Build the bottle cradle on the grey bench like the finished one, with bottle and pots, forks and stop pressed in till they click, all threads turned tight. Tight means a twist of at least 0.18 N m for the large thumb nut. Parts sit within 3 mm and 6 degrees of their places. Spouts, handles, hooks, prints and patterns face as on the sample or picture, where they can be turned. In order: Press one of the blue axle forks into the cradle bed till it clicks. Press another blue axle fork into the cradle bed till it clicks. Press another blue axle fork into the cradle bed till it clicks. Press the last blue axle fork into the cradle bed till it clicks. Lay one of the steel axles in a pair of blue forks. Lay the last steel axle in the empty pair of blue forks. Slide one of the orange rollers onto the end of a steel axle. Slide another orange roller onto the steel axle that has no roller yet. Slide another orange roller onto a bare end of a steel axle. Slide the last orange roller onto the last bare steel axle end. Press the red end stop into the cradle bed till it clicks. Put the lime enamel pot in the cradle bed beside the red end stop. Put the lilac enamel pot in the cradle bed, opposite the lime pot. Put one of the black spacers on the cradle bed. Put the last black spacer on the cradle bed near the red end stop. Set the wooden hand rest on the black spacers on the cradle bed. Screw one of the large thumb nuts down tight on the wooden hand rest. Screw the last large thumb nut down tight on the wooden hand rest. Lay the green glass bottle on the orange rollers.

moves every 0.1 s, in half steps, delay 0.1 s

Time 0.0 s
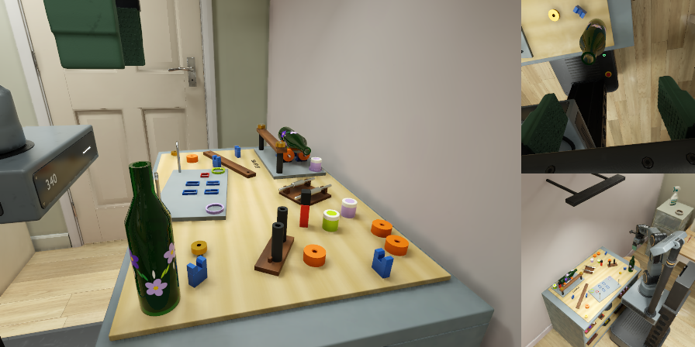C522 R465505316501600499523499403094e396421352

hold
B495500500
B485500500
B475500500
B474500500
B485500500
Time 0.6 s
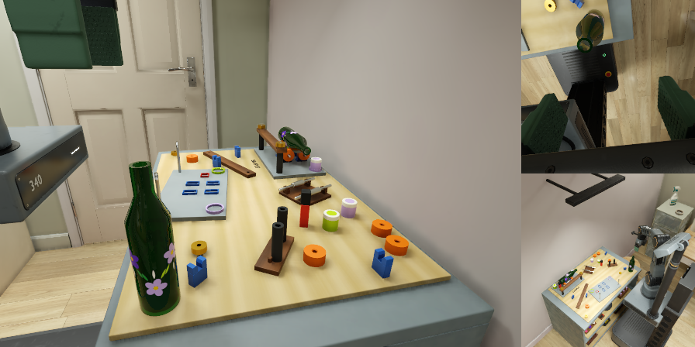C522 R458505314501600499523499403094e391421351

hold
hold
hold
hold
hold
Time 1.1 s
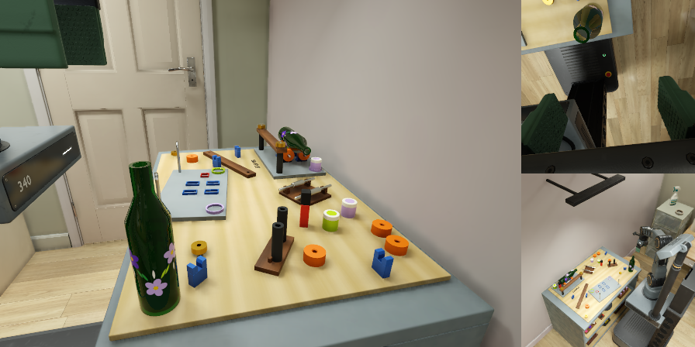C522 R455505314501600499523499403094e387421350

hold
R500498500
Re496510502
Re492520504
Re488530505
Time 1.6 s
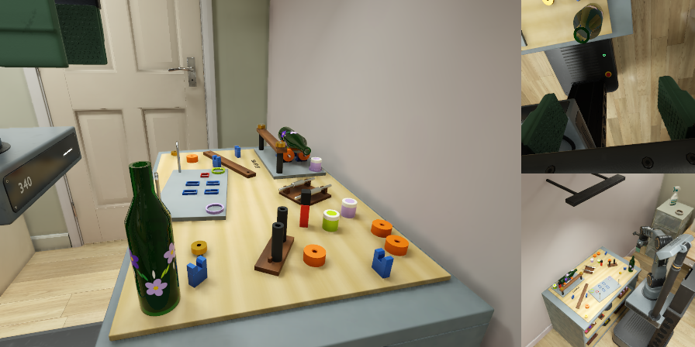C522 R456505314501600499523499403094e387422350

Re488532507
Re488536507
Re488538507
Re490538505
Re492536504
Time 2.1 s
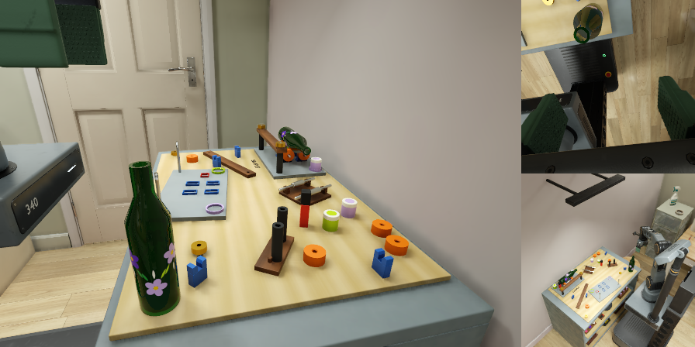C522 R456505314501600499523499403094e384432352

Re494530502
Re496524502
R500502500
hold
hold
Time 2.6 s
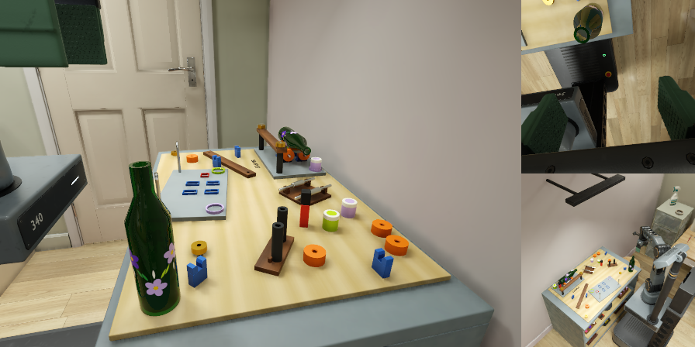C522 R456505314501600499523499403094e382437352

R509512510498496504500
R519524521494492508500
R534536536491486515500
R543544548489482521460
R549550555487478523460
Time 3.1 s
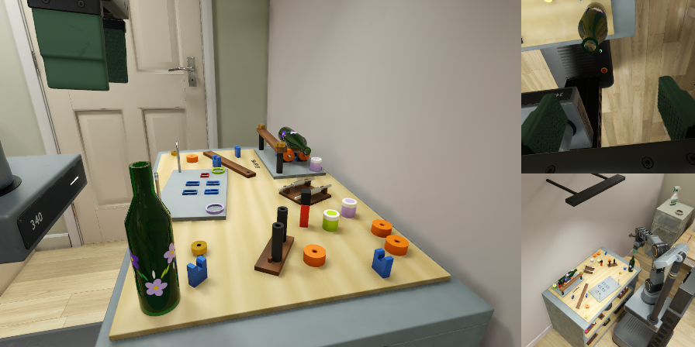C522 R460510319493600495530497405094e387438351

R549552553487476523460
R543554548485476523500
R538560542485476523460
R532564536485476521460
R526568527487474519460
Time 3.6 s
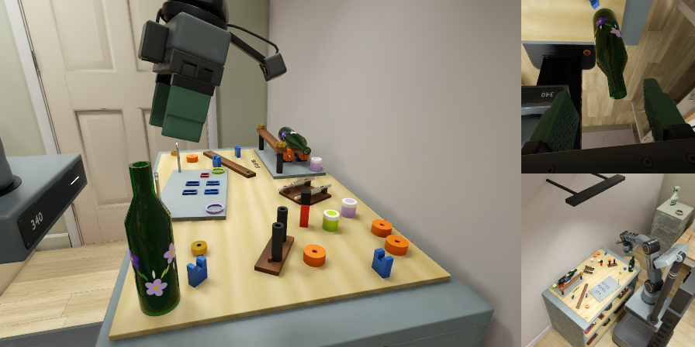C522 R472525331475594479550494414064e406444352

R517574519487474521467
R511580511485472521500
R504582504485472519500
R496584498487474519500
R492582492489474519500
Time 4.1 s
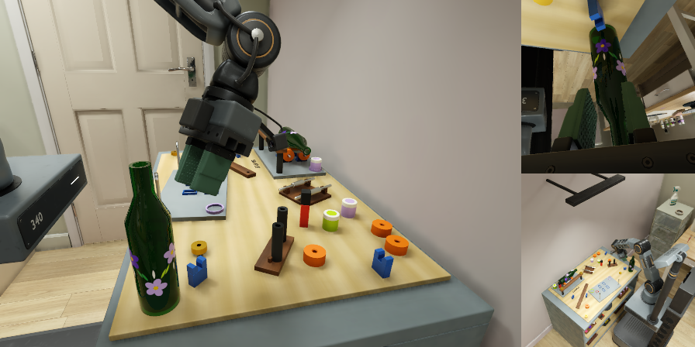C522 R476545335465585460570495429026e422454356

R489578489489476517500
R489560489491480513500
R492544492494486508500
R496522496
R498508498
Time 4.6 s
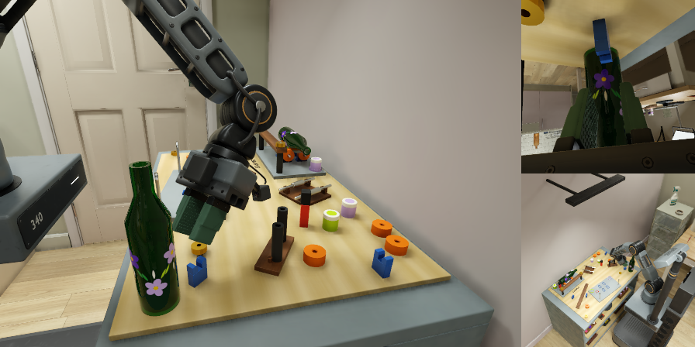C522 R473561333463577447582500442026e432463358

R500500500500500500500
hold
R500502500
R502514500
R502528500
R504540500
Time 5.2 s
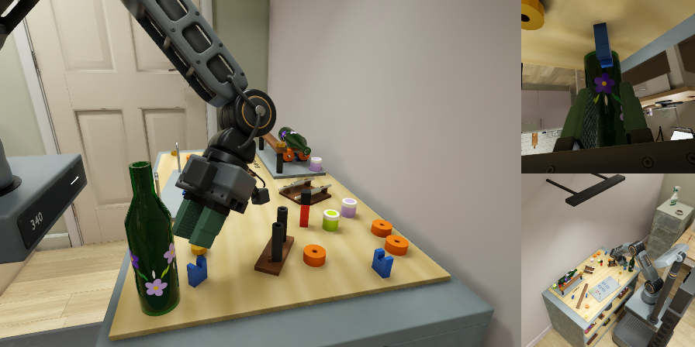C522 R474563333463577447582500443026e434465358

R502544500
R502542500
R500534500
R500520500
R500508500
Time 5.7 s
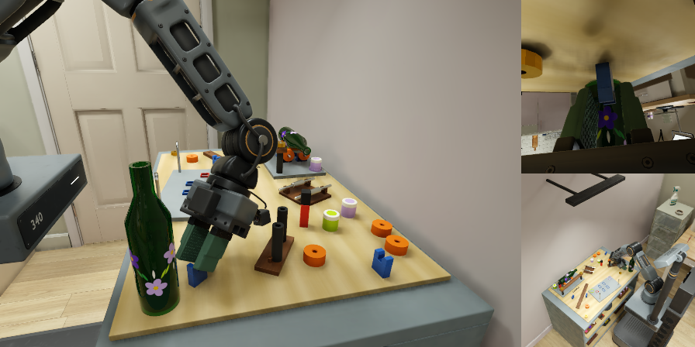C522 R474572333463577447582500443026e438470358

hold
R500500500500500500474
hold
hold
hold
hold
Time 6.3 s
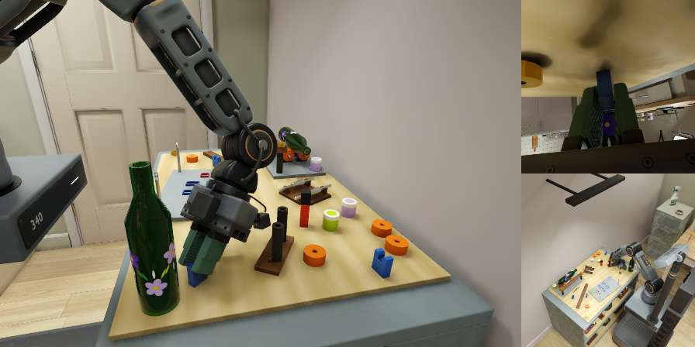C522 R474574333463577447582500443013e438471358

hold
R500496500
R500482504500502500500
R499468514500506500500
R498460542500514500500
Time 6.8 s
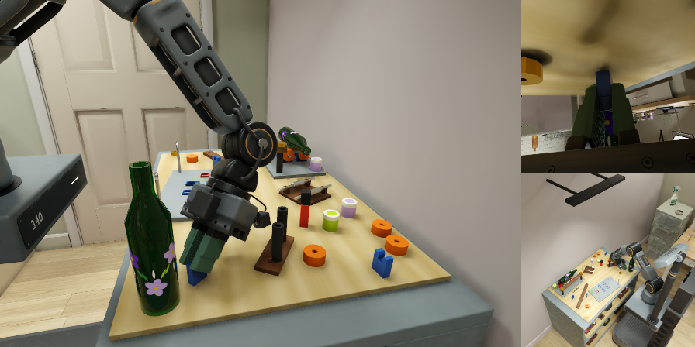C522 R474571333463577448581500442012e437469359

R496462572500522500500
R495472594500528500500
R494482605500532500500
R492490609500534500500
R490494611500534500500
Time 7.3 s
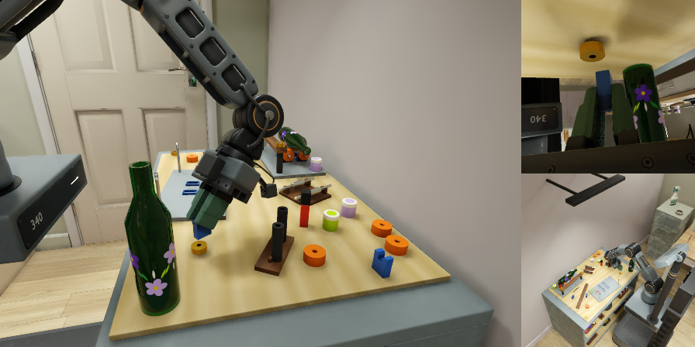C522 R473564351454577456569499427012e436468366

R490500611500536500500
R490504613500536500500
R488504613502536500500
R488506611502536502500
R488508611502536502500
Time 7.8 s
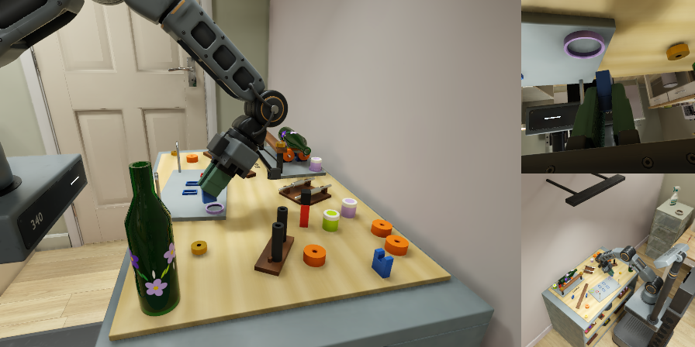C522 R471564383442577474541499409012e437473378

R486512611500534500500
R484512605500532500500
R485514595500528500500
R490512577502522500500
R493508556502516500500
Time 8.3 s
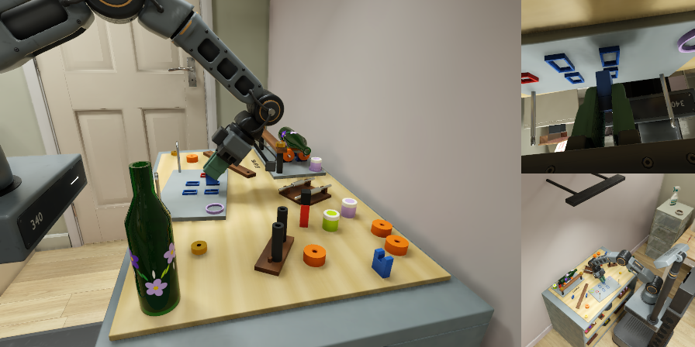C522 R467566410436577490515499401012e437479387

R496504530
R499502510500504500500
hold
hold
R500502502
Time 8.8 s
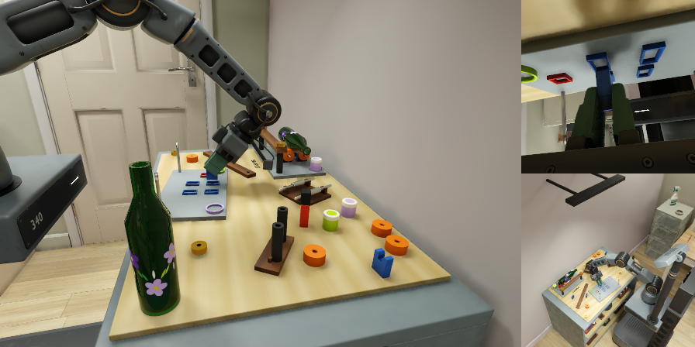C522 R467567415436577494509500400012e437480388

R502506504500500498500
R502510504
R500514502
R498516500
R500518500
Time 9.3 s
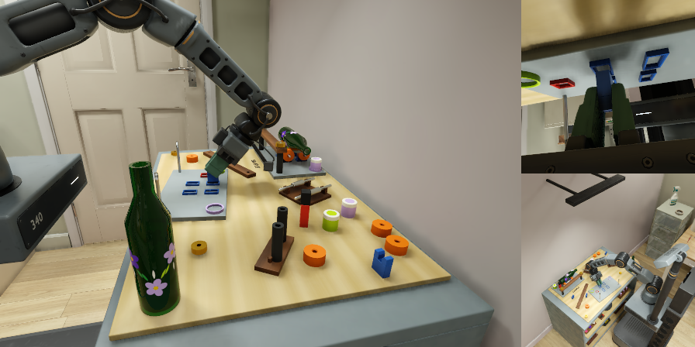C522 R467569416437577494509500400012e437481389

R500518500
R500522498
R500530498
R500538498
R500540498
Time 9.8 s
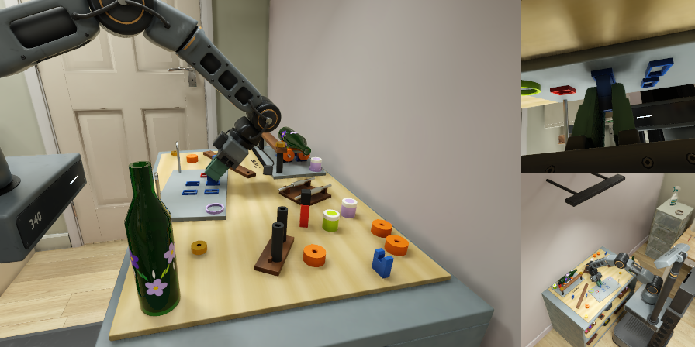C522 R467571416436577495509500400012e438483389

hold
R500530498
R500518498
R500508498
R500502498
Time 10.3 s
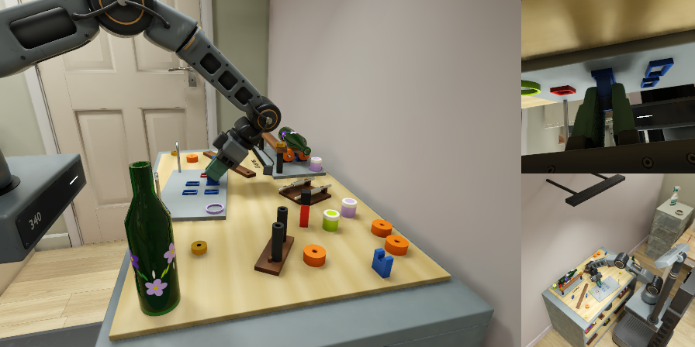C522 R467571416436577495509500400012e438483389

R500500498
hold
hold
R502500498500500500510
hold
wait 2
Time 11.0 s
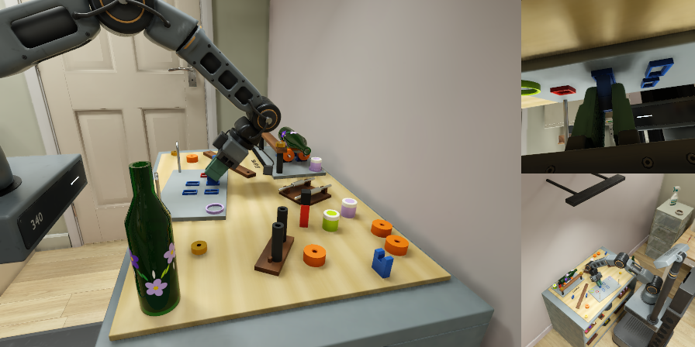C522 R467571416436577495509500400012e437483389

hold
hold
R500490500
R500472500
R500454508500500496500
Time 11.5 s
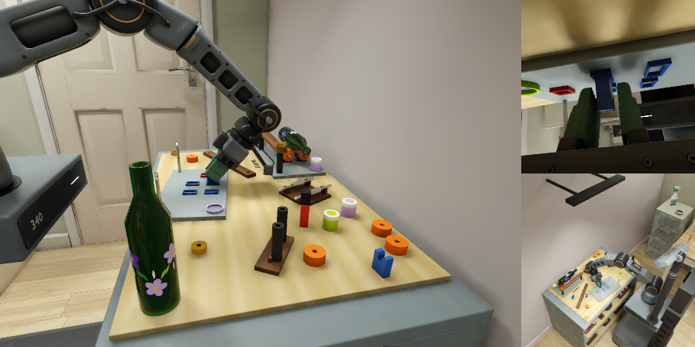C522 R467570416436577495509500400022e437482389

R503442520502496492500
R507446546505492484519
R514464577507488476500
R518486599508486471500
R520502609508486469500
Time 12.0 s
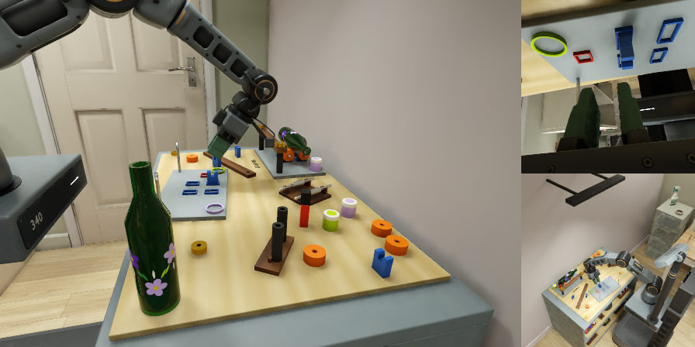C522 R469558425446584494514502401022e432475391

R522512609508486467500
R522518611510484465500
R520522611510484465500
R520526609510484465500
R520528605510484467500
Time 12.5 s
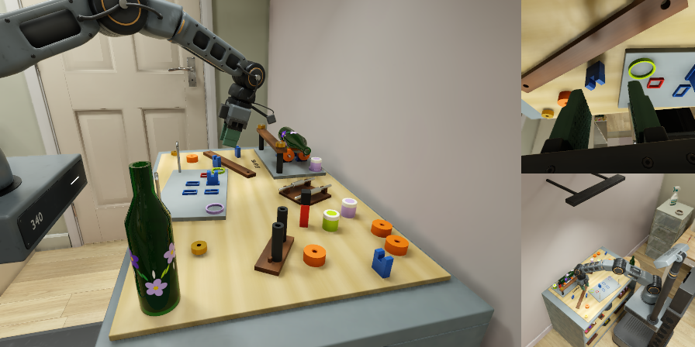C522 R474560453473596495528503404041e428483404

R518528601508486469500
R515524587509488473500
R510520568507490480500
R506514542505494486500
R503508518
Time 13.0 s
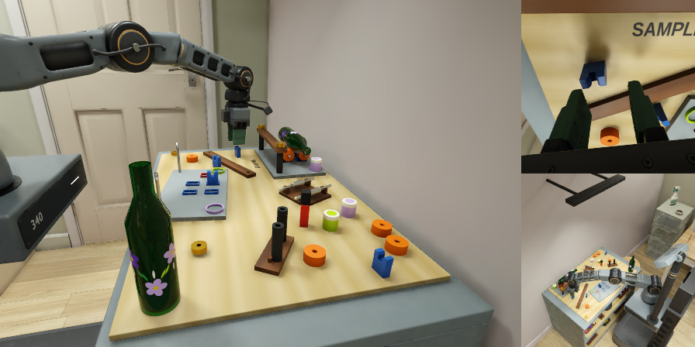C522 R478566477498600500540501408041e424500415

R502502504
hold
hold
R502518502
R502534502500502500500
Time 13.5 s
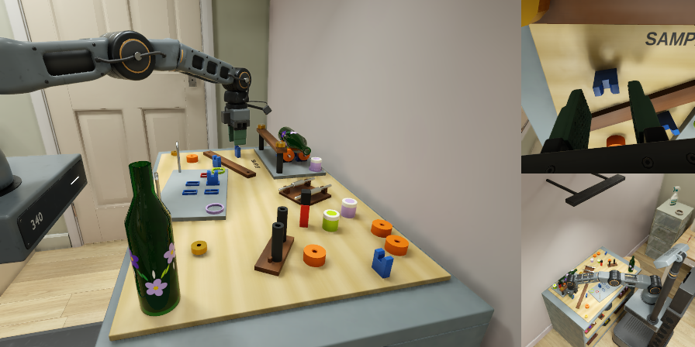C522 R479567479501600501541500409041e424503416

R500546502
R500538502
R500526500
hold
hold
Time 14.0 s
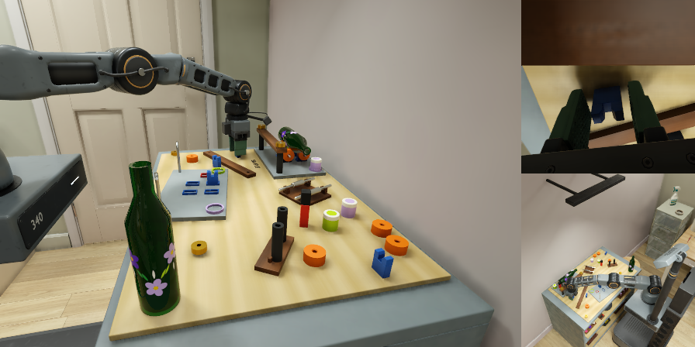C522 R479576480501600501540500408041e424510417

R500500500500500500475
hold
hold
hold
hold
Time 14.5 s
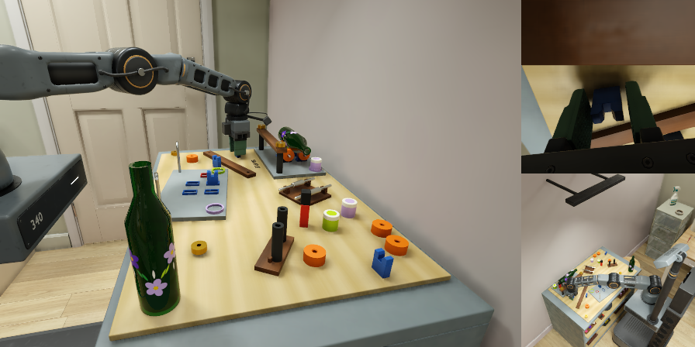C522 R479576480501600501540500408032e424511417

hold
R500496500
R500484498500496500500
R498468494500488500500
R493452484500478500500
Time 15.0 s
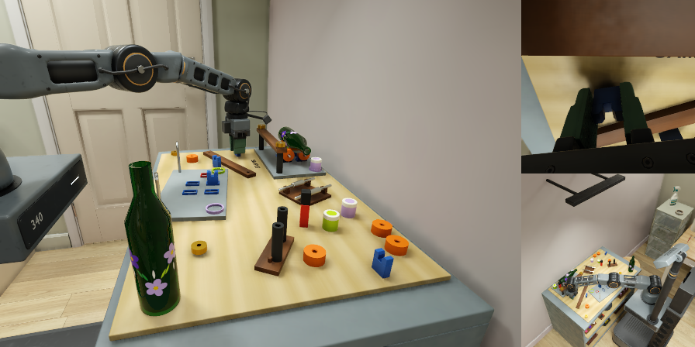C522 R479574480501600500542500409026e424509417

R484444473500470502500
R473444455500464502500
R463450442500460502500
R454460427500460500500
R449474415500460500500
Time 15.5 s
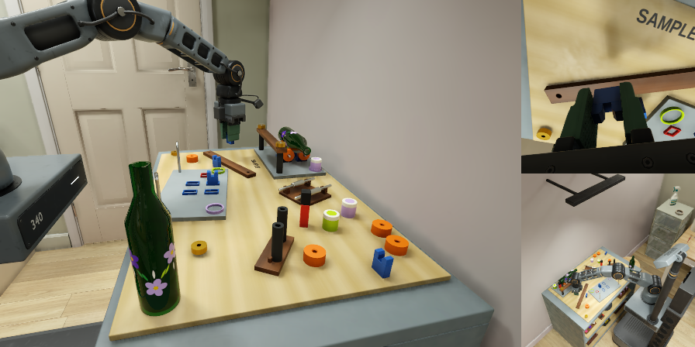C522 R473561469500600501567501426026e421484411

R449486405500460502500
R450496403498460502500
R456506402498460500500
R463514406498460500500
R471520408500460500500
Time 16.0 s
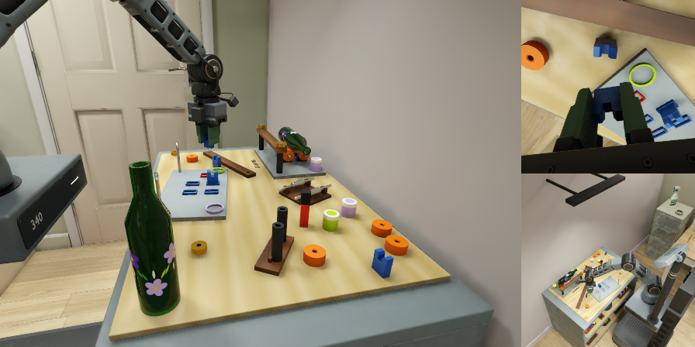C522 R460559445500600501589500454026e413460398

R477524413500460500500
R483526417498460500500
R490526424498460500500
R496526432498462500500
R501526440500464498500
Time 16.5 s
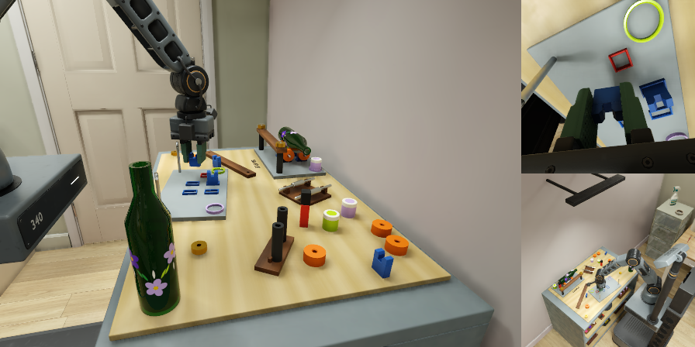C522 R455565424500600501599500489026e411453388

R501522454500472498500
R502514468498480500500
R501506484498488500500
hold
R500500500
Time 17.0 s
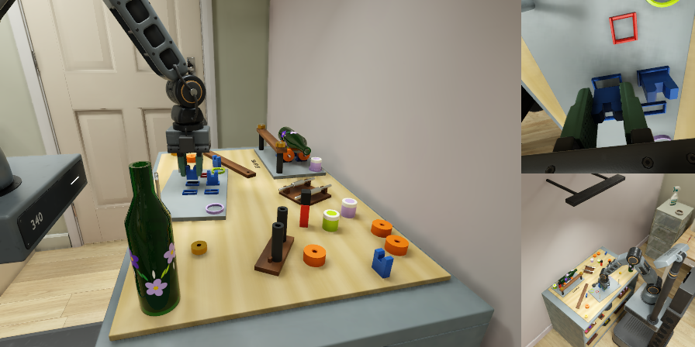C522 R455570415501600500600499509026e413453385

hold
R500502500
R500508500
R500514500
R500518502
R500516500
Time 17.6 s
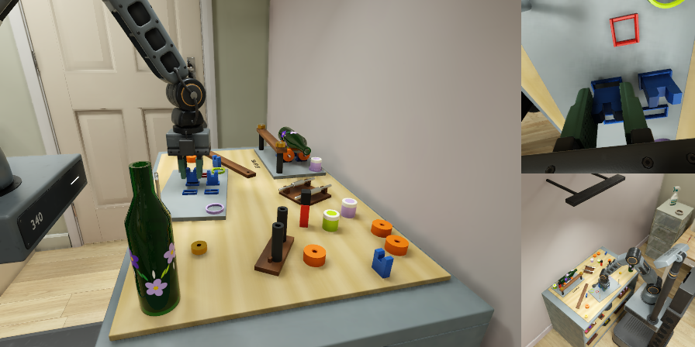C522 R456572415501600500600499509026e414454386

R500518500
R500520500
R500524500
R500532498
R500536498
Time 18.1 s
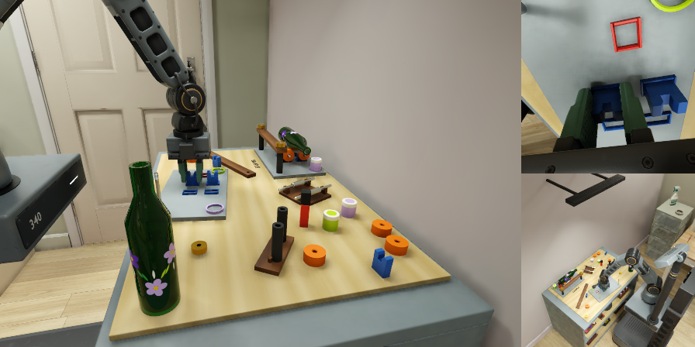C522 R455574415501600500600499509026e415455387

hold
R500524498
R500512498
R500504498
R500496498
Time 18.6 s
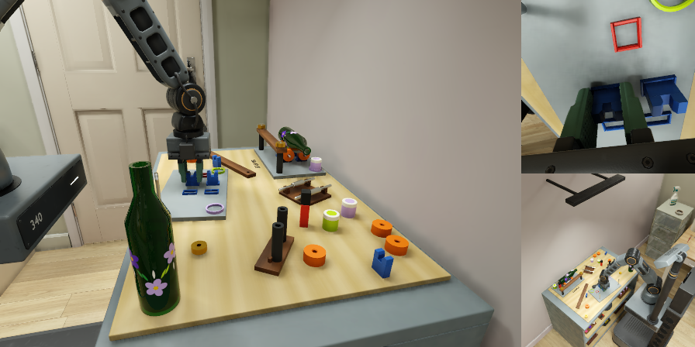C522 R455574415501600501600499509026e415455387

hold
hold
R500500500
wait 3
R500500498500500500510
hold
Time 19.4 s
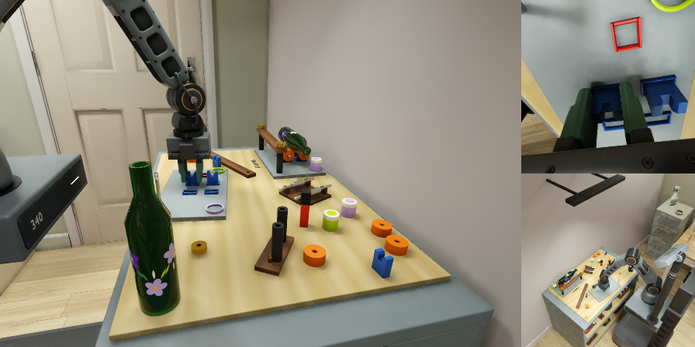C522 R455574415501600500600499509026e415455387

hold
hold
R500498500
R500482500
R500460500
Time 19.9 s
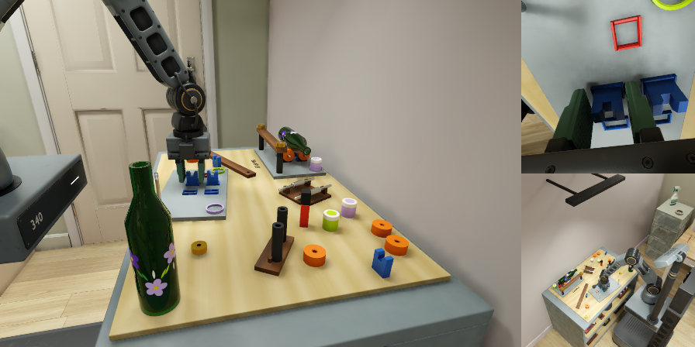C522 R455573415501600500600499509036e415455387

R502452506500510500500
R505454512500520500500
R510464528500530500500
R514472543502536500500
R517484559502540500500
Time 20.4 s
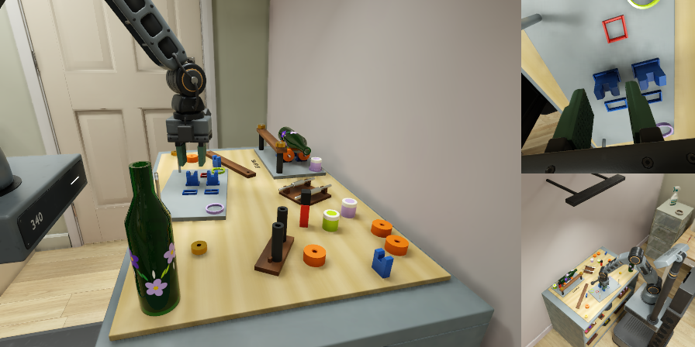C522 R456563418501600501600499496036e410451384

R520494569500542500500
R520506573500540500500
R520512575500540500500
R518516573500540500500
R516518573500540500500
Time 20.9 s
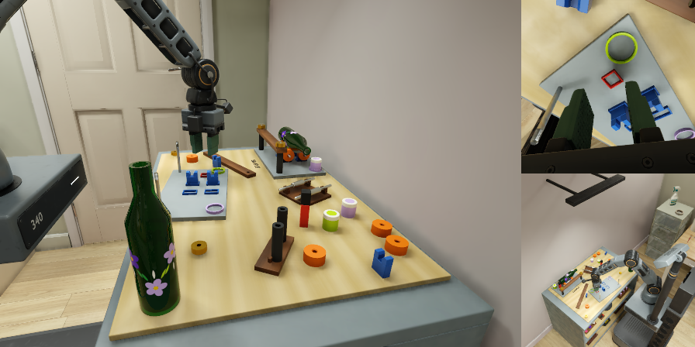C522 R461562435501600501592499461036e413457392

R514520567502538500500
R509518560502536500500
R507516546500530500500
R504512534500522500500
R503508518500514500500
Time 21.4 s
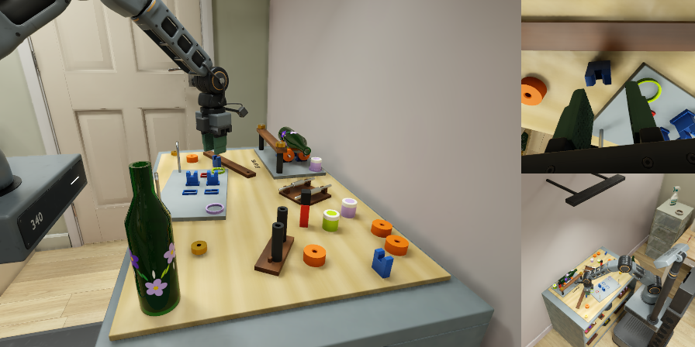C522 R465567452501600500573499432036e417469403

R500502506
hold
hold
R500516500
R500534502502502500500
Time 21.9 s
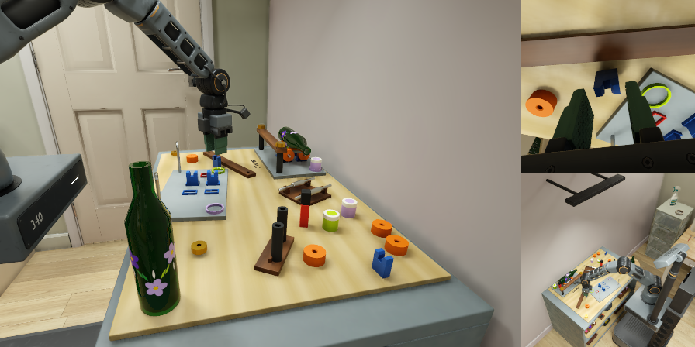C522 R465567454501600500570500428036e417469404

R500544502
R500538500500500500500
R500524498
R500510500
hold
